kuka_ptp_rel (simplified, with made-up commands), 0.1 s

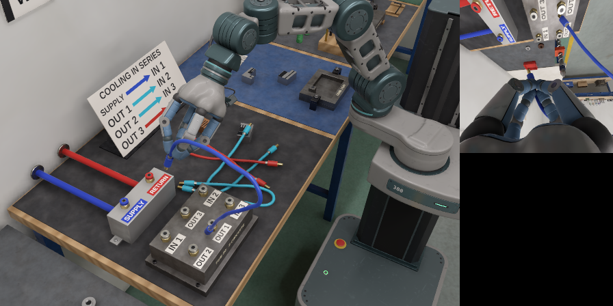R joints 101 -65 25 66 -23 46 -46, 560 -427 1154, 66 -15 -74, 66 58 48, 5, tips 0 -10 160, 8 0 160, 0 14 157, -15 0 157. Torso joints 583. Base. Camera 1143 33 1833, -63 -36 -69, -50 87 0

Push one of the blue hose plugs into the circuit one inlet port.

PTP_REL {A1 -2.37, A2 4.43, A3 3.25, A4 -2.85, A5 -5.72, A6 0.82, A7 -0.46}
GRIP(0.0)
